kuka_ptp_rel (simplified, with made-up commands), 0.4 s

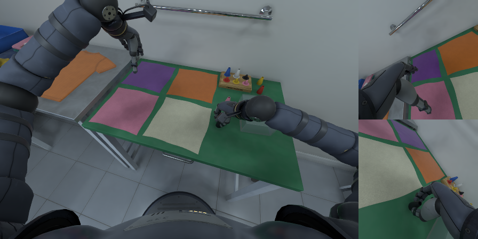R joints 46 59 -57 131 42 -74 49, 459 -187 791, 0 0 -100, 96 28 0, 15, tips 15 31 124, 23 60 125, 7 60 126, -10 40 60, -21 40 54. L joints 83 34 -58 99 55 -98 52, 600 147 994, 0 0 -100, -100 0 0, 96, tips 15 12 123, 21 -106 124, 4 -106 125, -13 -107 122, -28 -104 102. Torso joints 567. Base. Head -1 54. Camera 123 -1 1269, 59 -1 -81, -2 -100 0

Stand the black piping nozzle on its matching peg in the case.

R: PTP_REL {A1 0.45, A2 0.02, A3 0.28, A4 0.23, A5 0.60, A6 -0.49, A7 -0.05}
R: GRIP(0.3)
R: SET_thumb({thumb_x 1.0, thumb_y 2.0, thumb_z 0.0})
R: SET_index({index_x 0.0, index_y -1.1, index_z 0.0})
R: SET_middle({middle_x -0.8, middle_y -2.1, middle_z -0.9})
R: SET_ring({ring_x 0.1, ring_y 1.0, ring_z -0.6})
R: SET_little({little_x -0.1, little_y 1.4, little_z -3.4})
